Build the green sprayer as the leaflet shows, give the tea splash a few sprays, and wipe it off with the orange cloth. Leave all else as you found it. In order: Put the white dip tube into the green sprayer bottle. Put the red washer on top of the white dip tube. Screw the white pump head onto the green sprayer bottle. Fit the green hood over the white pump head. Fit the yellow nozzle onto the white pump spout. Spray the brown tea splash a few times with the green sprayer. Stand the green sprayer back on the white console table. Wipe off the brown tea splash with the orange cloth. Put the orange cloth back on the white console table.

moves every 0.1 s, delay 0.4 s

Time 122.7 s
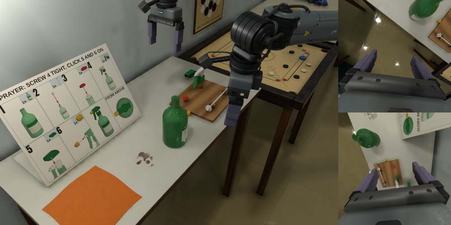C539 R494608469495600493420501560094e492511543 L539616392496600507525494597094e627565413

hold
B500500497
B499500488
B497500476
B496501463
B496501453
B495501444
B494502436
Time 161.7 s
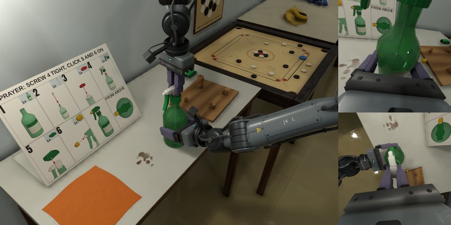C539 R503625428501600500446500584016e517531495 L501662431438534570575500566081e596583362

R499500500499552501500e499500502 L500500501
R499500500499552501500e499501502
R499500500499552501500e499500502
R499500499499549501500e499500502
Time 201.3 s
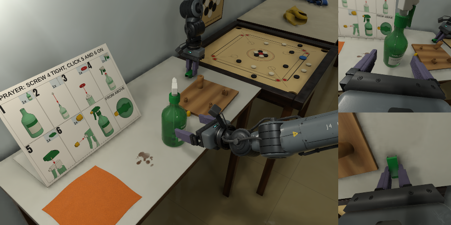C539 R525675538499600498421501562023e539542580 L514650416438534570575500566093e610574344

R490466471500519500500
R488465462500523499500e485493488
R488466461500524499500e481493483
R488466460500525499500
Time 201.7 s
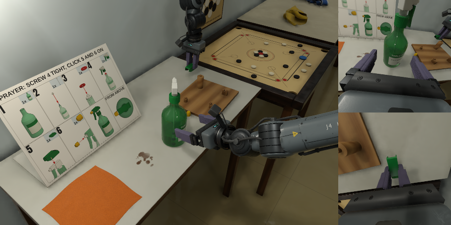C539 R525664537499600499423500564023e541536584 L514650417438534570575500566093e610574344

R489467460500525499500
R489469459501525499500
R489471457501526500500
R490472456500527500500
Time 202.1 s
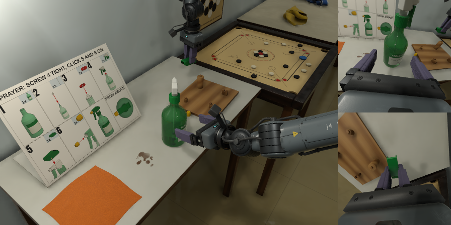C539 R520648521499600499450501586023e534533578 L514650416438534570575500566093e610574344

R490473455500527500500e478495465
R490475454500527499500e477491460
R490477454500528499500e477484455
R492479454500528500500e479479452
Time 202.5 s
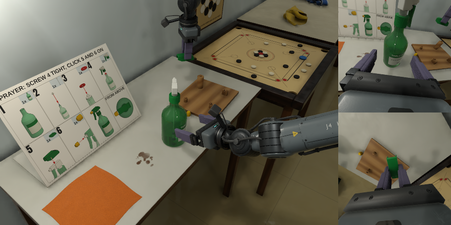C539 R515636505499600500481500598023e527532569 L514650417438534570575500566093e610574344

R492481453500527500500e483479452
R493483452500527500500e487481450
R493485452500527500500e491481451
R493487452500527500500e495488452
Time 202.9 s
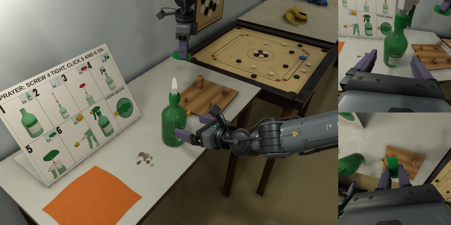C539 R511625485500600500522500597023e517528552 L514650417438534570575500566093e610574344

R494489452500528500500e498492451
R495491451500528500500e502490451
R495493450500527500500e505490448
R495495450500527501500e508494447
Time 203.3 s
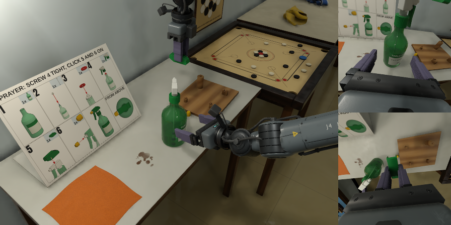C539 R507617461500600500563500577023e511518525 L514650416438534570575500566093e610574344

R497498450500527501500e513496448
R497500450500527500500e517501447
R497500451500526500500
R499500468500517501500
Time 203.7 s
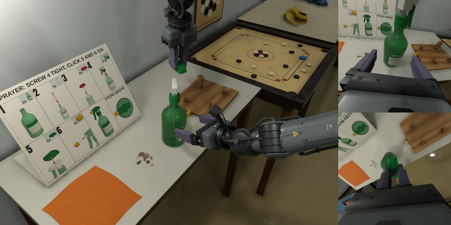C539 R505613439500600501590499544023e513514502 L514650417438534570575500566093e610574344

hold
hold
R498500501
hold
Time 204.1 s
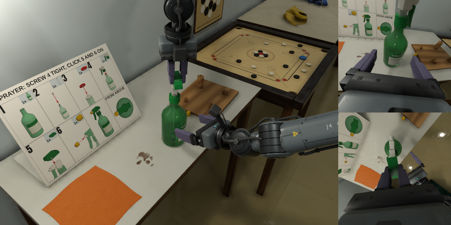C539 R504613418501600501600499507023e521517482 L514649416438534570575500566093e610574344

hold
hold
hold
hold
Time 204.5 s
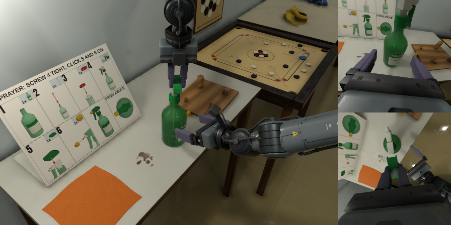C539 R504613417500600501600500505023e521517482 L514650417438534570575500566093e610574344

hold
hold
hold
hold
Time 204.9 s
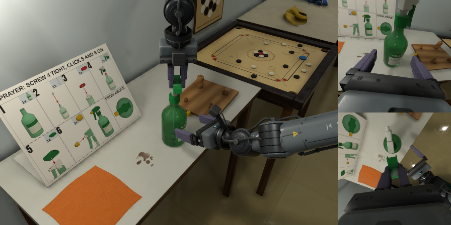C539 R504613417500600501600500505023e521517482 L514650417438534570575500566093e610574344

hold
hold
hold
hold
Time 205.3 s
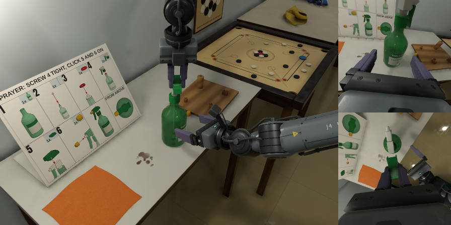C539 R504613417500600501600500505023e521517482 L514650417438534570575500566093e610574344

hold
hold
hold
hold
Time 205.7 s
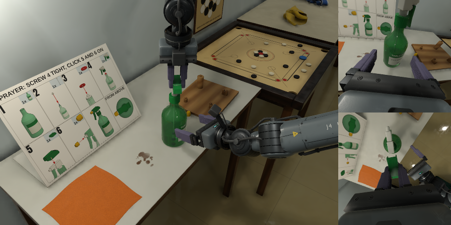C539 R504613417500600501600500505023e521517482 L514650417438534570575500566093e610574344

hold
hold
hold
hold
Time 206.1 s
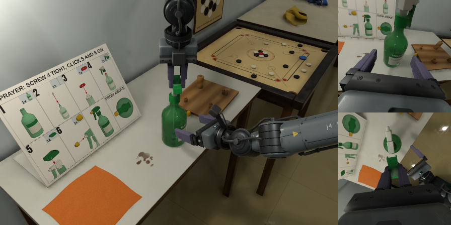C539 R504613417500600501600500505023e521517482 L514650417438534570575500566093e610574344

hold
R503502512500501508500
R506504524500503515500
R507505529500503518500
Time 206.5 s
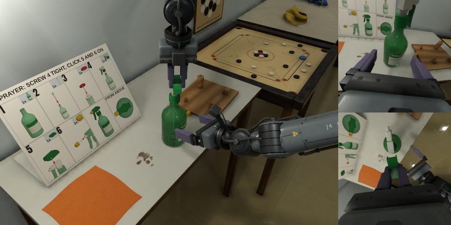C539 R504613417500600501600500505023e521517482 L514650417438534570575500566093e610574344

R506505526500503517500
R502506515500502510500
R496507505500500503500
hold
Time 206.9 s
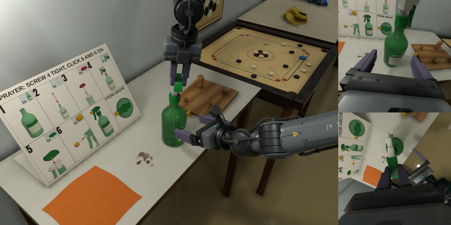C539 R505614424485599501599515502023e517516490 L514650417438534570575500566093e610574344

R498502500
hold
hold
hold
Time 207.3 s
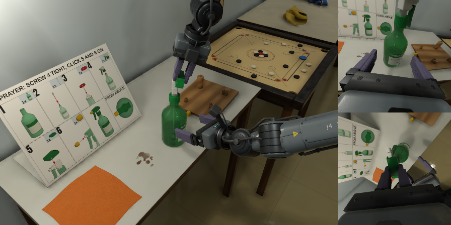C539 R505616429472596502596528501023e516516492 L514650416438534570575500566093e610574344

hold
hold
hold
hold
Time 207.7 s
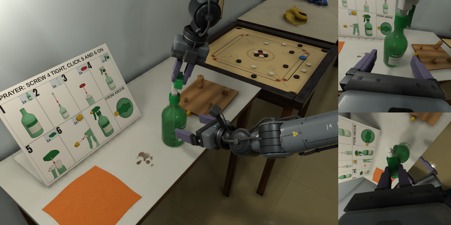C539 R505617429473596502596527501023e516516492 L514650417438534570575500566093e610574344

hold
hold
hold
hold
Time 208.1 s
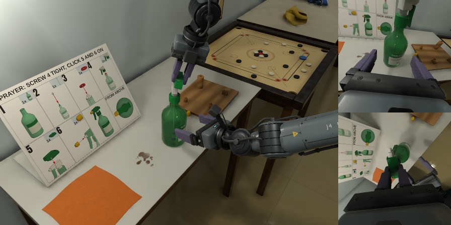C539 R505617429473596502596527501023e516516492 L514650417438534570575500566093e610574344

hold
hold
hold
hold
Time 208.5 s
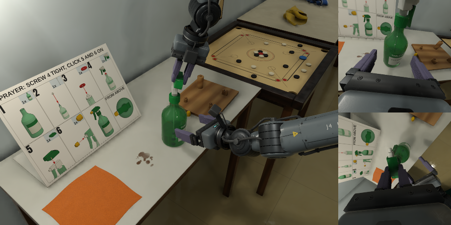C539 R505617429473596502596527501023e516516492 L514650417438534570575500566093e610574344

hold
hold
hold
hold
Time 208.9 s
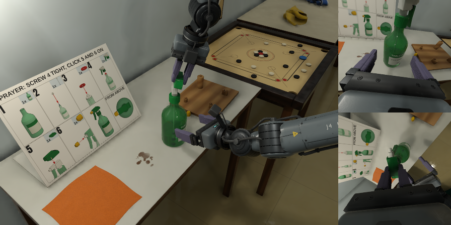C539 R505617429473596502596527501023e516516492 L514650417438534570575500566093e610574344

hold
hold
hold
hold
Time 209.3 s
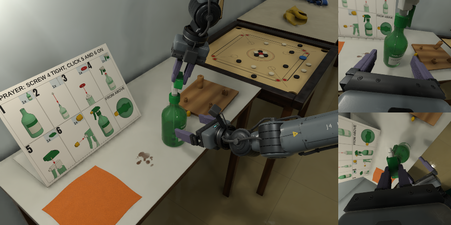C539 R505617429473596502596527501023e516516492 L514650417438534570575500566093e610574344

hold
hold
hold
hold
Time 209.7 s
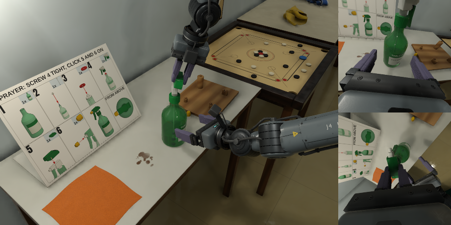C539 R505617429473596502596527501023e516516492 L514650417438534570575500566093e610574344

hold
hold
hold
R498501500
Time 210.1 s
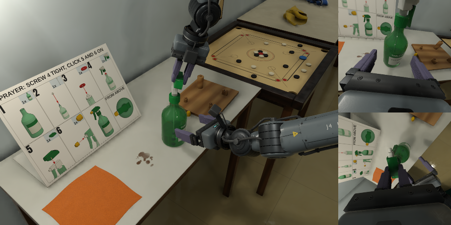C539 R505617429473596502596527501023e516516492 L514650417438534570575500566093e610574344

R497503499
R496504499
R496504500
R496504500500500499500
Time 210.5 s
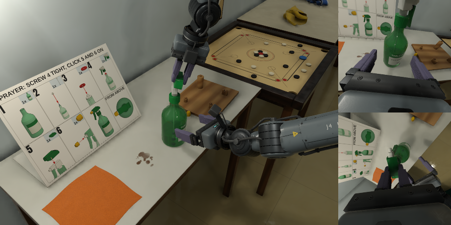C539 R505617429473596501596527501023e516516492 L514650417438534570575500566093e610574344

R496504500500501497500
R497503500500500491500
R499503500500500486500
R500502500500500484500e500501502
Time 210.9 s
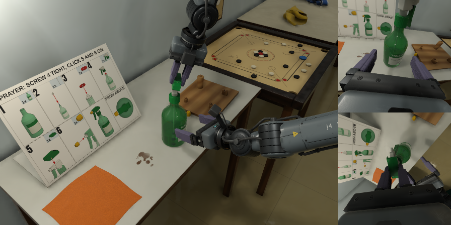C539 R504618429473596502596527501023e516517492 L514650416438534570575500566093e610574344

R502502500500500485500
R501500499500500491500
hold
R500500500
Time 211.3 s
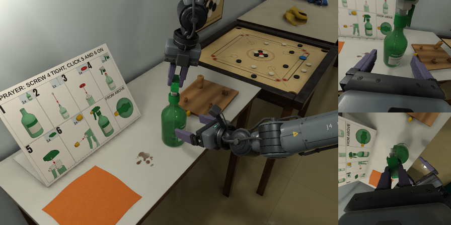C539 R503620429488599502599512500023e516519493 L514650417438534570575500566093e610574344

hold
hold
hold
hold
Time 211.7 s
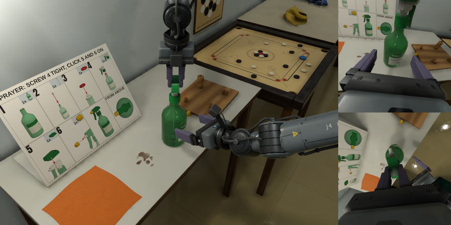C539 R503620429499600502600501500023e516520493 L514650417438534570575500566093e610574344

hold
hold
hold
hold
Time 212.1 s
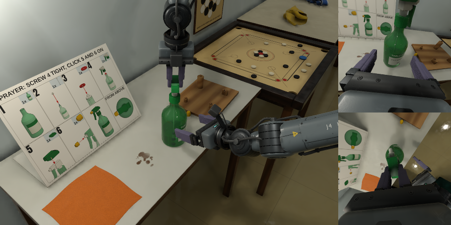C539 R503620429499600502600501500023e516520493 L514650417438534570575500566093e610574344

hold
hold
hold
hold
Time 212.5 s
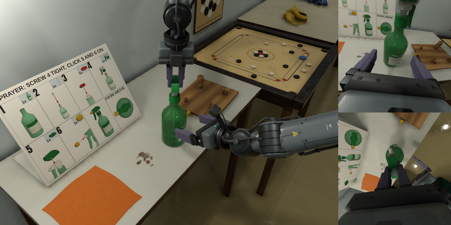C539 R503620429499600502600501500023e516520493 L514650417438534570575500566093e610574344

hold
hold
hold
hold
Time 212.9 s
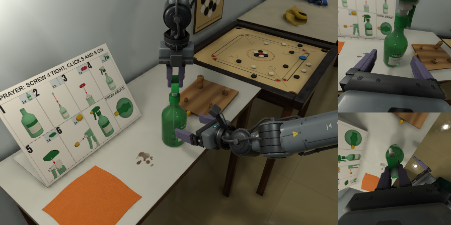C539 R503620429499600502600501500023e516520493 L514650417438534570575500566093e610574344

hold
hold
hold
hold
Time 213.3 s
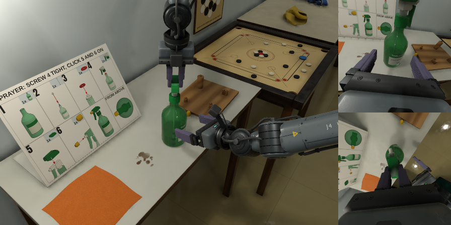C539 R503620429499600502600501500023e516520493 L514650417438534570575500566093e610574344

hold
hold
hold
hold
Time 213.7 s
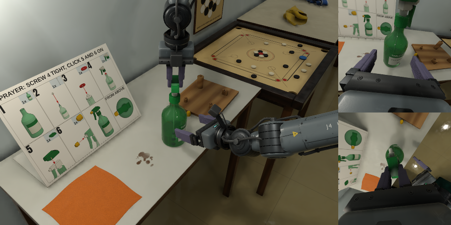C539 R503620429499600502600501500023e516520493 L514650417438534570575500566093e610574344

hold
hold
hold
hold
